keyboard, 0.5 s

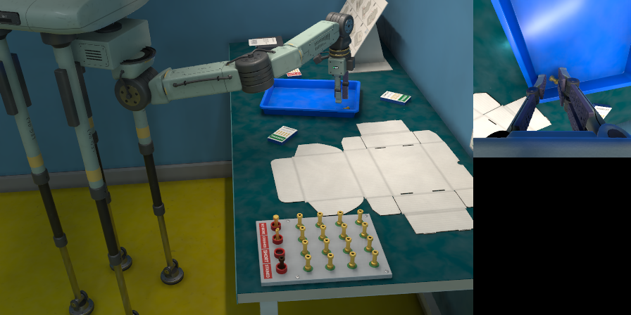R 293 777 1602, 5 100 2, 42 -4 90, 22. Base. Camera 839, -3 53 85, 100 7 0

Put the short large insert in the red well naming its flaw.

> d3 s6 k1 q30 l3
